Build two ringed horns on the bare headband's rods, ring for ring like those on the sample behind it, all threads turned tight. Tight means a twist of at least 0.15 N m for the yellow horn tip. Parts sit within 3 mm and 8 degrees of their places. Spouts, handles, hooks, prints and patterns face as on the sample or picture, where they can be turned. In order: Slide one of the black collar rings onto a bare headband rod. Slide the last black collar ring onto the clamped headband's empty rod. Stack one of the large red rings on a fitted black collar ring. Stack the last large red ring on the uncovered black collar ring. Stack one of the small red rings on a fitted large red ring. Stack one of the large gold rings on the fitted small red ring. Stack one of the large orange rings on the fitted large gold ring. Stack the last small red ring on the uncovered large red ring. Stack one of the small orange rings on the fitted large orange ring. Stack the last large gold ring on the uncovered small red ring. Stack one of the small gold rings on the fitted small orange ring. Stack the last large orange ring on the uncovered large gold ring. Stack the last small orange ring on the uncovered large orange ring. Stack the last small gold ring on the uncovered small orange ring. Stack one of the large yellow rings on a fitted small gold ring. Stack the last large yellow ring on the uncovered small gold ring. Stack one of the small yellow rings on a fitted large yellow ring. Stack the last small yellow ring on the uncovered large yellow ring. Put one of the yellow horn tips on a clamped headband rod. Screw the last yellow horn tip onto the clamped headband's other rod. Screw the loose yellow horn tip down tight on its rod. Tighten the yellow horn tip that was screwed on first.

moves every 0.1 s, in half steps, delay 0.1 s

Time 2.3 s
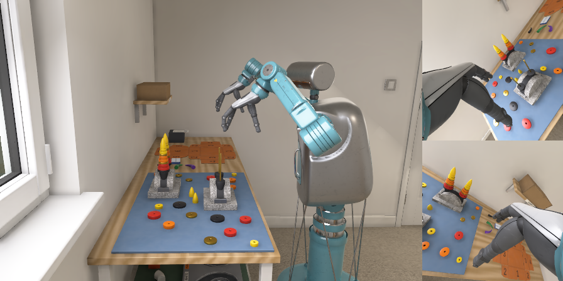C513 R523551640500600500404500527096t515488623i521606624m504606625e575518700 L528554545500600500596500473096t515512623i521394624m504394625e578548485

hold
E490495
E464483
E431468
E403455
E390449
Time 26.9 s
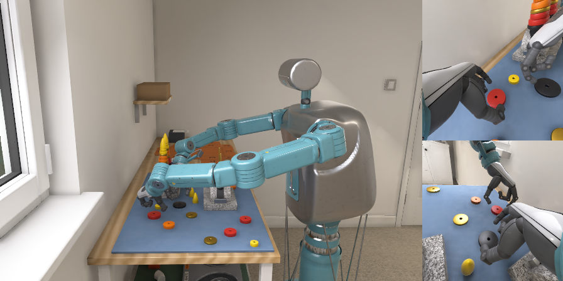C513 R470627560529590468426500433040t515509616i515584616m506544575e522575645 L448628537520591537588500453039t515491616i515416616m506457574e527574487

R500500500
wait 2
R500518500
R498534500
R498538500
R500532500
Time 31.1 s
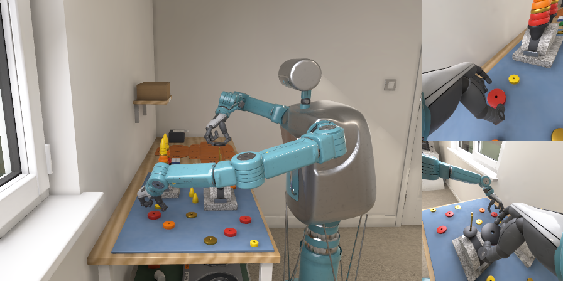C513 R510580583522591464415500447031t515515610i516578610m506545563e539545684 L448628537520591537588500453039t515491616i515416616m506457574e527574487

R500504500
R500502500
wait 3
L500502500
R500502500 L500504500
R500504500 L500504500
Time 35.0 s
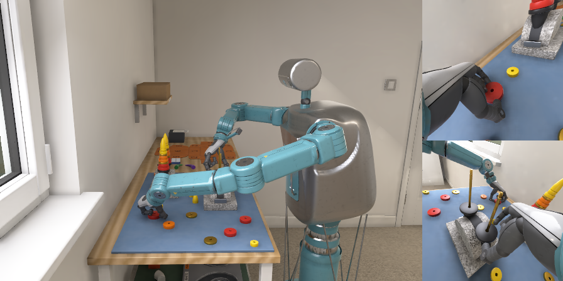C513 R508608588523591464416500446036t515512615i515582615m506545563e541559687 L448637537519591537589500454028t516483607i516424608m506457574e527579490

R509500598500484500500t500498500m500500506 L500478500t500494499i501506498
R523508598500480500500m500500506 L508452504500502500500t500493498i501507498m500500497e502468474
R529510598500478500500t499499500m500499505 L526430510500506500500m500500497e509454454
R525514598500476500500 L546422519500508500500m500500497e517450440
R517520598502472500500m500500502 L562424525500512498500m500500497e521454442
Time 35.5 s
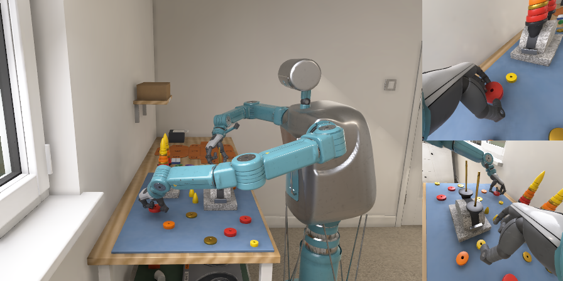C513 R510608612527591467424500435039t516510615i515584616m506544572e560559701 L450628538520591537588500452026t516482607i516424607m506457570e528574484

R499530590502470498500m500500501 L572428529500514498500e523456446
R475542576500466500500 L576428531502514500500m500500497e521458454
R457552559500466500500 L576430531502514500500
R451560543502470500500 L574428531500516498500m500500497
R460558528502478500500 L574430533500516498500
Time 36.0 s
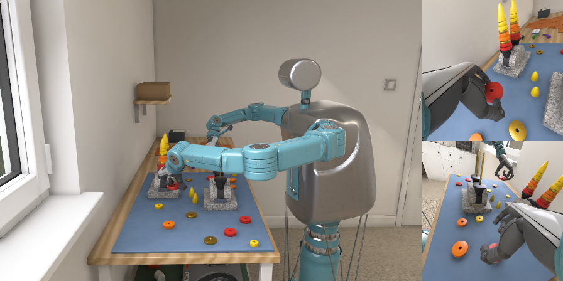C513 R508616634535590475443500418039t515510616i515584616m506544574e564563703 L469609545524591534582500443026t516481607i516424607m506457566e534562471

R478552514502488500500 L576430533500514498500
R492536506502494502500 L576428531502514500500m500499499
L576426531502514500500e512462488
L574428531500516498500e512460490
L574430531500516498500e508464496
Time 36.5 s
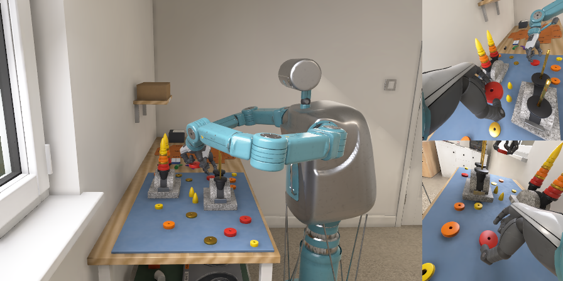C513 R503627638538591480453500412039t515510616i515584616m506544574e556567699 L488591553528591531574500433026t516481607i516424607m506456563e538553466

R500500500 L578440531500514498500e510468494
L582454533500510500500
L568480527500506498500
L540510516
L516524506
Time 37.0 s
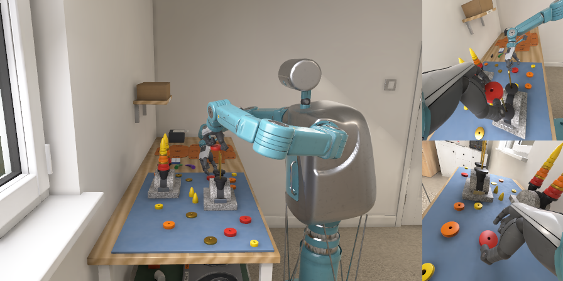C513 R503627638537591480453500412039t515510616i515584616m506544574e556567699 L508578561531591528567500426026t516481607i516424607m506456563e540545465

L504518502
R500500500
hold
hold
L500500500
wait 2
R500502500 L500502498
R500504500
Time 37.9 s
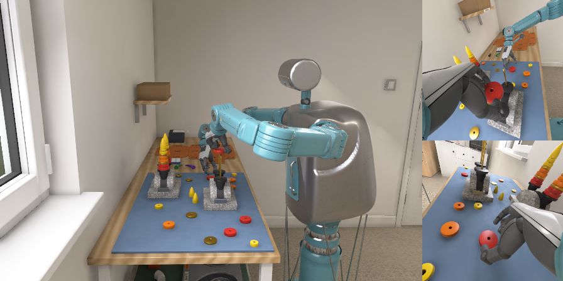C513 R503627638537591480453500412039t515510616i515584616m506544574e556567699 L510581562532591528567499426026t516481607i516424607m506456563e540546464

R500504500 L500504498
R500504500 L500506500
R500504500 L500508500
R500506500 L500508500
L500510500
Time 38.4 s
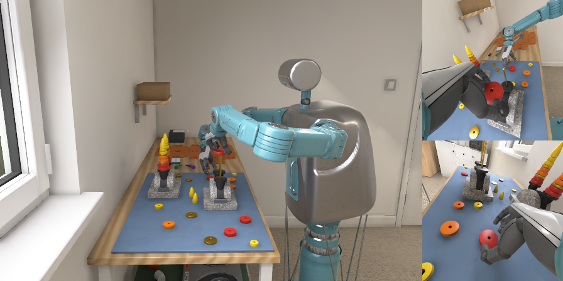C513 R503628638537591480453500412039t515510616i515584616m506544574e556568699 L510582562532591528567499426026t516481607i516424607m506456563e540547464

R500504500 L500516500
R500504500 L500524500
R500506500 L500534500
L500554500e500518496
R498506500 L500566500e500524496
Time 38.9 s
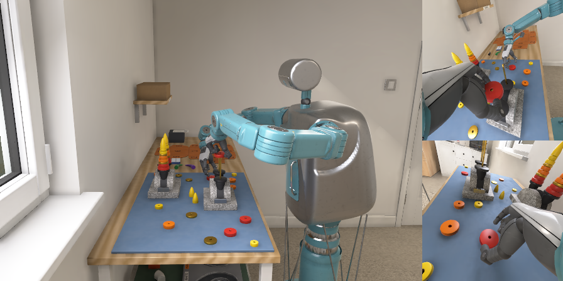C513 R503629638537591480453500412039t515510616i515584616m506544574e556568698 L510587561532591528567499426026t516481607i516424607m506456563e540549463

R500512500 L500570500e498528498
R500520500 L500570500e498530498
R500522500 L500556500e498524500
R500518498 L500538500500500502500e500516500
R502516500 L500522500
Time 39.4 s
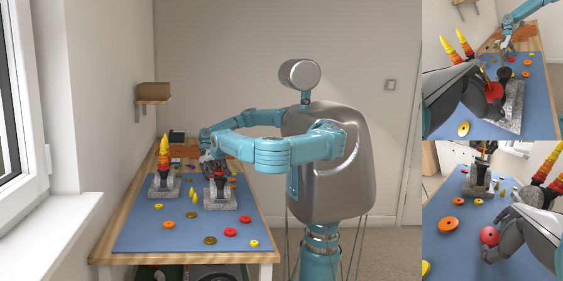C513 R503633638537591480453500412039t515510616i515584616m506544574e555569698 L510604562532590528567499426026t516481607i516424607m506456563e540556463

R500512500 L500512500
R500510500 L500510500
R500508500 L500508500
hold
Rt499500500
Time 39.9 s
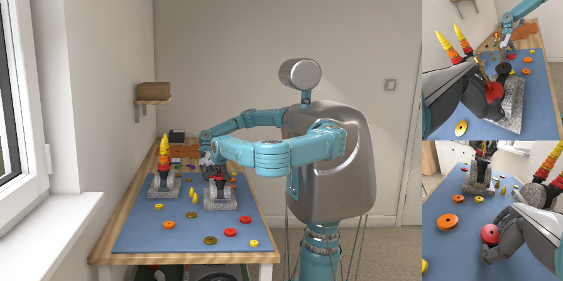C513 R503635638537591480453500412039t516509615i515584616m506544574e555570697 L510608562531591528567500426026t516481607i516424607m506456563e540558463

hold
Ri499501500
hold
Rt500505493i500496493 Lt500497499i500503500
R504508498 Lt501500500i500501500
R504508498498498500500t500505493i501495493 L500500500500498500500t500501500i500499500
R504504498t500504496i500496496 Lt499502501i500499500
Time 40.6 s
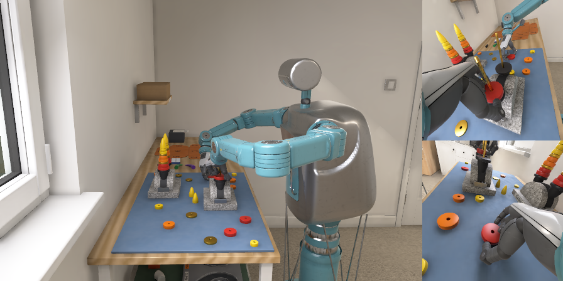C513 R503636638537591481453500412033t516514609i516580610m506544574e555570697 L510608562531591528567500426027t517482607i516423607m506456563e540558463

R502502498500500500500t501505498i501495498 L494498494t499502501i500498502
R500502500t500503499i500501500 L482490484500502498500t499503502i499497503
Ri500499500m500500499 L472486460500504498500t499505505i499495507m500501504
Rt500503500i501496499m500500497 L467488434500508500500i499497505m500501507
R500492500t500504500i501493499 L477500414500512500500m500501507
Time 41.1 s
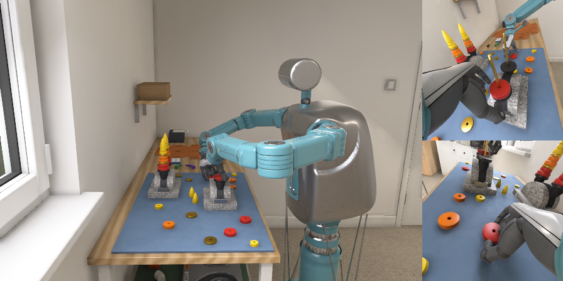C513 R503637638537591480453500411029t516517607i516578608m506544574e555571697 L506606556532591528566499425035t515487611i515418613m506456565e541558462

R500474498m500500497 L499516406500516500500t500501502m500500506
R500448490t501507498i501493498m500500497 L529530414500518500500t500501501m500500504
R504426474500502500500m500500497e504468508 L557540433500522500500m500500503e554514461
R507412456500506500500m500500497e502462506 L577544451500524500500e552510465
R509412440500508500500t500506499m500500497 L586544465500524500500e552512469
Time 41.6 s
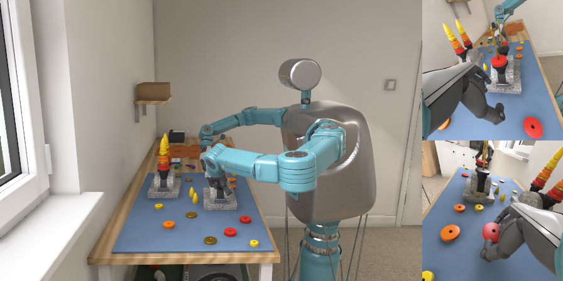C513 R504625634537591480452500412027t516518607i516577608m506544569e556567699 L512612535536591523553500415037t515489613i515417614m506457573e553563451

R509414430500508498500 L586548473500522500500e548514475
R509414428498506498500m500500497 L580552477500520500500e542514480
R509414428498506500500 L560552483498516498500e528512486
R509416428500508500500 L534546492498510498500
R509416428500508500500m500501498 L512532498
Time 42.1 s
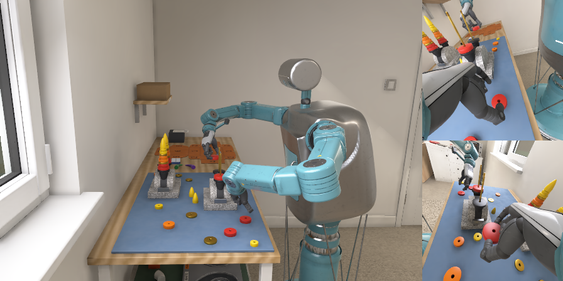C513 R506603616536591478447500415027t516518607i516577608m506544565e553559697 L532625528539591516538500408037t515489613i515418614m506457574e565566445

R509416428498508500500 L504518500
R509416428498508500500
R509416428500508500500e468452468
R509430422500508500500e465446458
R511456410500508500500
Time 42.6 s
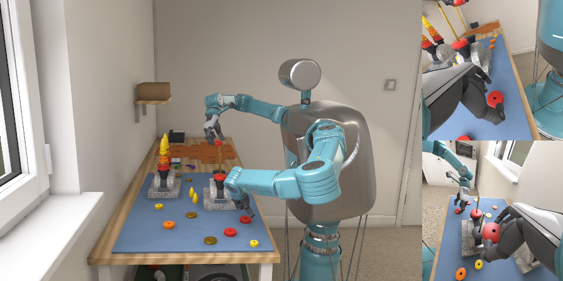C513 R508581597534591475441500419028t516518607i516577608m506545563e545549690 L533628528540591515537499407037t515489613i515418614m506457574e565568445

R511488420
R507516448498502500500
R502526478
R502518494
hold
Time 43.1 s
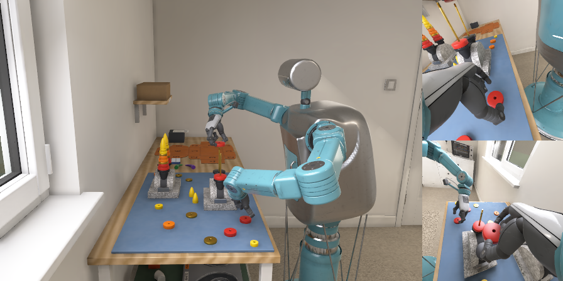C513 R510581583533591474438500421028t516518607i516577608m506545563e538543681 L533628528540591515537499407037t515489613i515418614m506457574e565568445

R500500500
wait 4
L500502500t500498500i500501500
R500502500 L500504500t500495499i501504499m500500499
R500504500 L500504500t500499500i500501500m500500501
R500506500 L498504500t500497500i500503500m500500499
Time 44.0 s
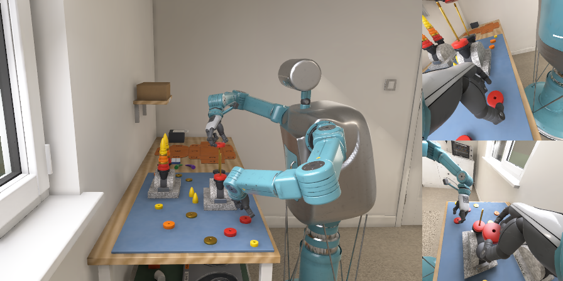C513 R510581583533591474438500421028t516518607i516577608m506545563e538544681 L533628528540591515537499407035t515488613i515419614m506457574e565568445

R500508502 L498504500t500496499i500504499m500500497
R500510502 L500504500t501494499i501506499
R500510500 L500504500i501504499m500500497
R500514500 L500504500t500504498i500496498m500500503
R500522500 L500504500t500504500i500496500
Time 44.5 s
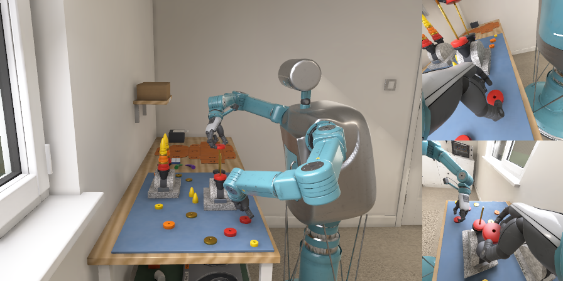C513 R510583583533591474438500421028t516518607i516577608m506545563e538545682 L532629528540591515537499407026t516482612i516425613m506457571e565568445

R500534500 L500504500t500500499i500500499m500500501
R500550500e498512500 L500504500t500502499i500498499m500499501
R500562500e498518502 L500506500
R502570500 L500512500
R500572500 L500520500m500500501
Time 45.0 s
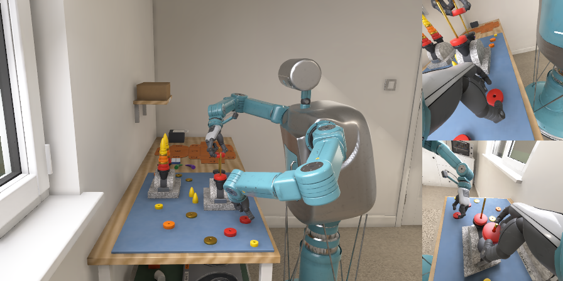C513 R510593583533591474439500421028t516518607i516577608m506545563e537548682 L532631528540591515537499407032t516485610i516421611m506456573e565568445

R500556500 L500522498
R500536500 L500520498
R500520500 L500516500
R500514500 L500512500
R500510500 L500508500
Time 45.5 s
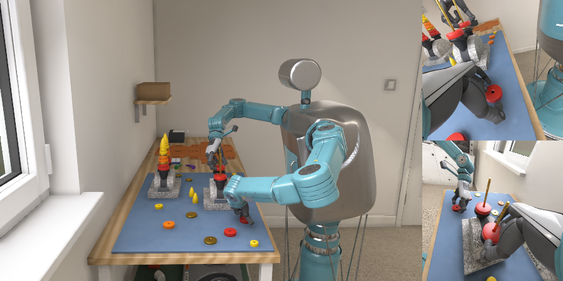C513 R510606583533591474439500421028t516518607i516577608m506545563e536554682 L532635528540591515537499407033t516486610i516420611m506456574e564570446

R500508500 L500506500
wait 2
Li499499500
Lt499500500
hold
Rt501503499i500496499 Lt501495497i501505497
Rt501500500i500499500 L502504500500498500500
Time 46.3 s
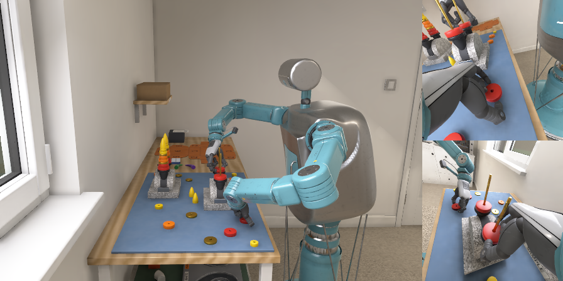C513 R510608583533591474438500421028t516518607i516577608m506545563e536555682 L532636528540591515537499407033t516487610i515420610m506456574e564571446

Rt500499500i500501500 L502504500
Rt499498501i500501501 L502504500t500497498i500504499
R494492504t499498501i500502502 L502506500t500495499i500505500
R484476512t499497502i500503504
R478464534t498495505i499505507m500499504 Lt499500500i500501500
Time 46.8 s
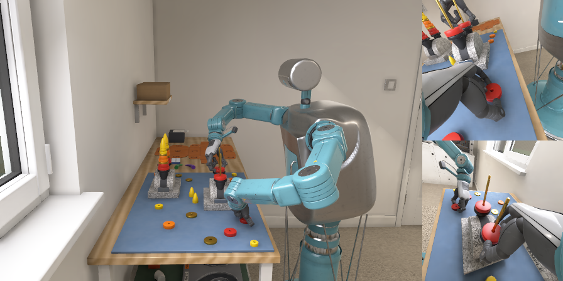C513 R509607584533591474439500421031t516516608i516580609m506545563e536555682 L532637528539591516538500408024t516481606i516427608m506456573e564571446

R479458560500498500500t499496504i499503504m500498507 Lt500498500i500502499m500500499
R495480580500494498500m500498508e545500549 L502496500t500496499i501504498m500500497
R523516586500490498500t501499502i500499500m500500506 L502480500t501494499i501505498
R545544587500490500500t500499501m500501504 L498452506m500500497
R553554587500490500500m500501503 L494424518500504500500t500497499i500503499m500500497
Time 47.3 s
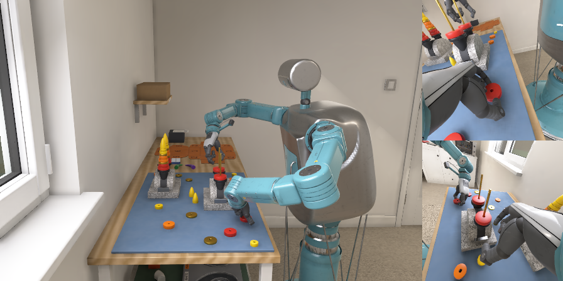C513 R510604601535590475442500418037t515511613i515583614m506543572e545555691 L533634528539591516538499408023t516480606i517427607m506456571e565571446

R553556587500488500500 L488406532500506500500t500498500i500502500m500500497e474468510
R553556587502488500500 L481404544500508500500m500500497e458468520
R551558583502488500500 L479404550502510500500e450470525
R547562579500490498500 L479406552502510498500e446470531
R537560560500492498500 L477406552500510498500
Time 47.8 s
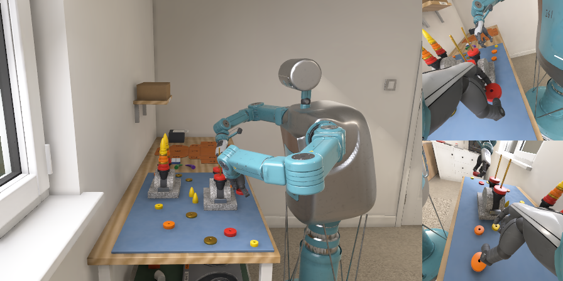C513 R523618624536591479450500413038t515511613i515583614m506544574e565562704 L529611538540591513532500405023t516480607i516427608m506456567e557563449

R522554536 L477406552500508500500
R508540514 L479406552500508500500
R502520504 L477408554500510500500
L475416562502510500500e445458559
L471428574502508500500e443458571
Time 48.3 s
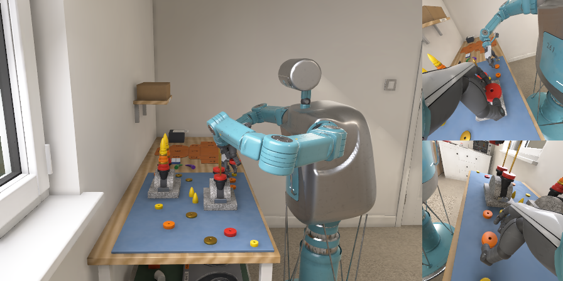C513 R527628631537590480452500412038t515511613i515583614m506544574e571564706 L523586552541591509524499403023t516480607i516427608m506456567e543555460

L465448586e443466581
L461470594500502500500e445478589
L459488598t501498499i501504499e451486591
L461500598t501497499m500500499e457490595
L467514580t501496499i501505499m500499498
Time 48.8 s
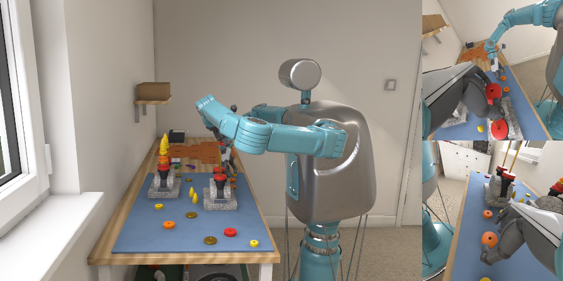C513 R528628631537590480452500412038t515511613i515583614m506544574e571564706 L514576575542590508520499402023t517480607i517427608m506456566e529547481

L479528550i500505498
L492530520t500495499i500506498m500499498
L496516506t500496499i500505499m500500498
Lt500498499i500503499m500500499
R500500500 L500502500i500502499m500500501
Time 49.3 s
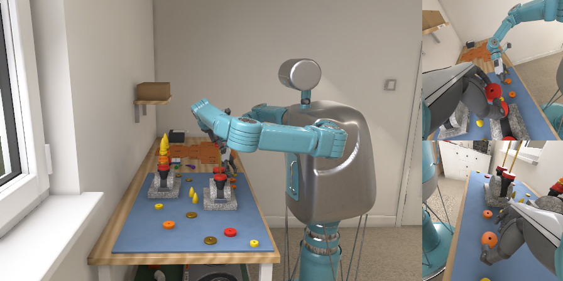C513 R527628630537591480452500412038t515511613i515583614m506544574e571564706 L510581584542590508521500402023t517480606i517427608m506455563e524548493

Lm500501502
Lm500501502
Lt500499500m500501502
hold
hold
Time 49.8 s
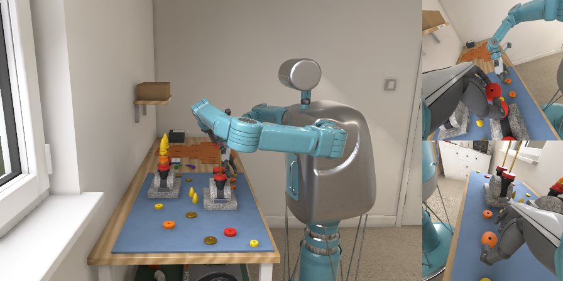C513 R527628630537591480452500412038t515511613i515583614m506544574e571564706 L510581584542591509521500402023t517480606i516427607m506456566e524548492

hold
L500500498
L500502498
L500506498
L500508500
L500508500
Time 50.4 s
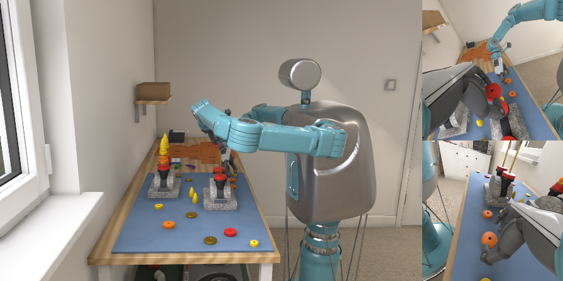C513 R527628630537591480452500412038t515511613i515583614m506544574e571564706 L510582584542591509521500402023t517480607i516427607m506456566e524549492

L500510500
L500514500
L500522500
L500534500
L500550500
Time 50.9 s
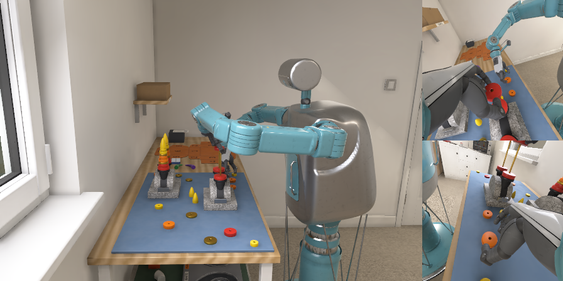C513 R527628630537591480452500412038t515511613i515583614m506544574e571564706 L510585584542591509521500402023t517480607i516427607m506456566e524551492

L500562500e498526498
L500562500
L500556500
R500500500 L500542500
L500528500
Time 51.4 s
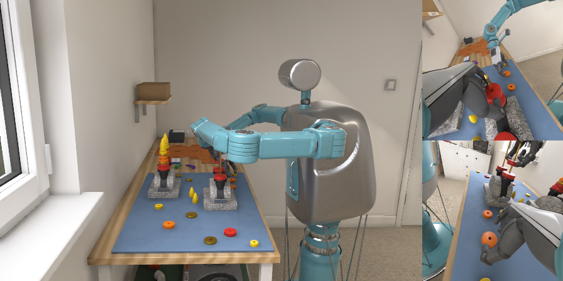C513 R527628630537591480452500412038t515511613i515583614m506544574e571564706 L510600584542590509521500402023t517480607i516427607m506456566e524558491

L500516500
L500510500
L500506500
L500504500
hold
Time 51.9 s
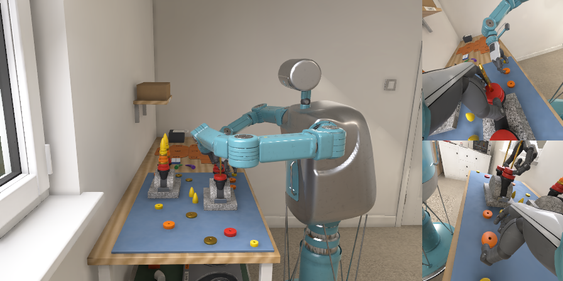C513 R527628630537591480452500412038t515511613i515583614m506544574e571564706 L510604584542591509521500402023t517480607i516427607m506456566e524561491

L500502500
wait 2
Li500502500
L500500500500498500500t500499500i500501500
Lt500501500i500499500
L498500498t500502500i500499500
L482494496t499502500i500498500
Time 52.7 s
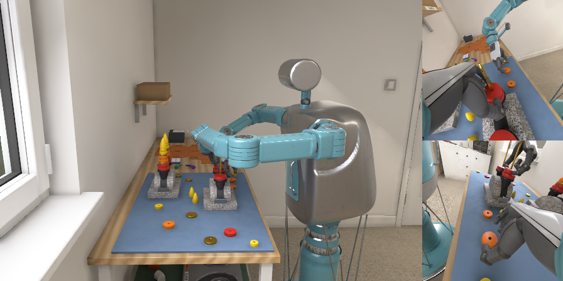C513 R527628630537591480452500412038t515511613i515583614m506544574e571564706 L510605584541591509522500402024t517481607i516426607m506456566e524561491

L464488488t499503500i500497500
L446492467500494500500t499506503i499494503m500500501
L437502443500486500500t499505503m500500504e508498474
L441520421500476500500m500500506e519502448
L455536409500470500500m500500506
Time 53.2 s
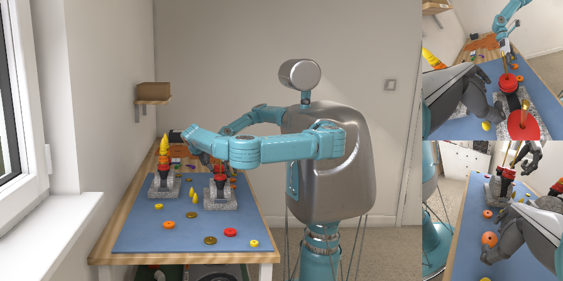C513 R527628631537591480452500412038t515511613i515583614m506544574e571564706 L498604576541591512528500404033t516487609i516420610m506457569e524561489

L465546406500468500500
L465548406500468500500m500500502
L465548408498468500500
L465548408498468500500e537512448
L467550414500470500500e535512456
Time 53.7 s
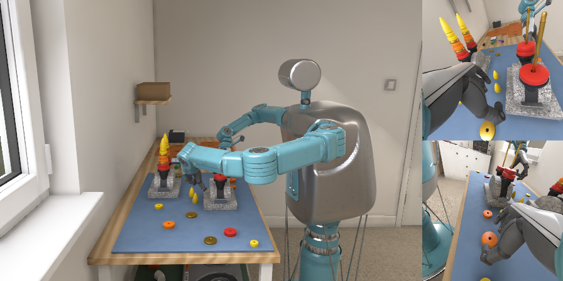C513 R527628630537591480452500412038t515511613i515583614m506544574e571564706 L488616552536590523554500416034t515487610i515419610m506457574e533566472

L471554426500476502500
L483552452500484500500
L492544478498492500500
L498526494
hold
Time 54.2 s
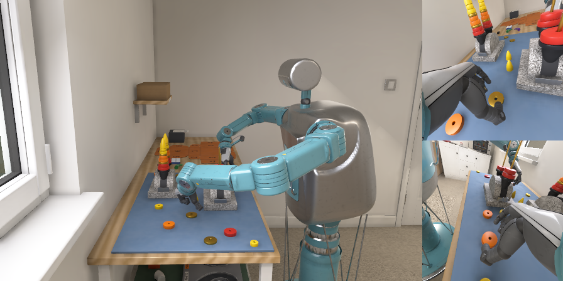C513 R527628630537590480452500412038t515511613i515583614m506544574e571564706 L483628538532591528567499426034t515487610i515419610m506457574e539570465

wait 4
L500502500
hold
hold
hold
L498516502
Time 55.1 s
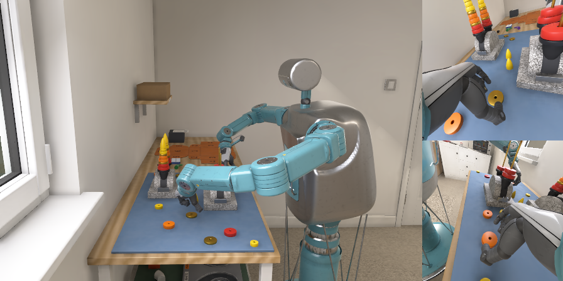C513 R527628630537591480452500412038t515511613i515583614m506544574e571564706 L483629538532591528567499426034t515487610i515419610m506457574e539571465

L498532502
L500538502
L500532500
L500524500
L500514500
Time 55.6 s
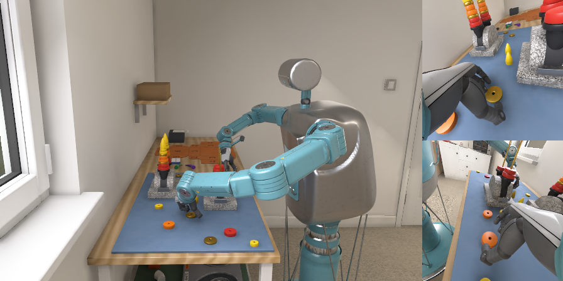C513 R527628630537591480452500412038t515511613i515583614m506544574e571564706 L483635539532591528567499426034t515487610i515419610m506457574e539575467

hold
hold
L502506500t501495497i501505497
L502506500500498500500
L504506500t500495498
L502504502t500496499i500504500
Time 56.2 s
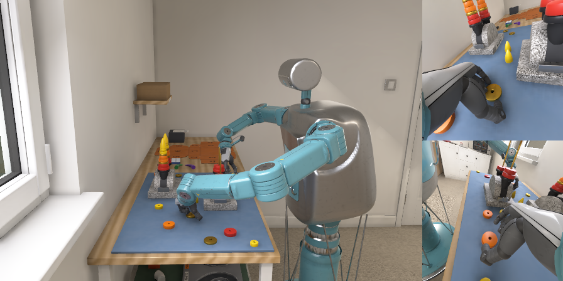C513 R527628631537590480452500412038t515511613i515583614m506544574e571564706 L483637539532591528567499426029t516484607i516423608m506457574e539576467

Lt500495500i500505500
Li500505500
Lt500501500i500501500
L502500498t499499499i500502499
L502484500t500497499i501504499m500500497
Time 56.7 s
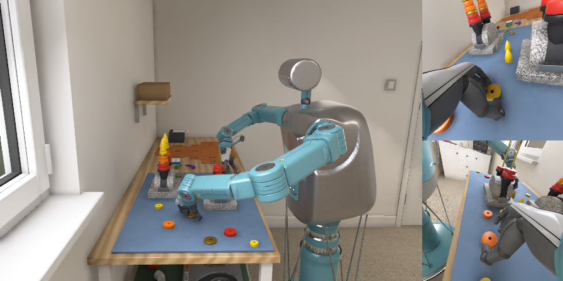C513 R527628630537591480452500412038t515511613i515583614m506544574e571564706 L483637539531591528567500426023t517481607i517427608m506457574e539576467

L502462502t500495499i501505499e498474494
L506432514500504500500t500497499i500503499m500500497e496460494
L514410526500508500500t500498500i500502500m500500497e494454496
L522402538500512500500m500500497e492454500
L525402546500514500500i500503499m500500497e486454508
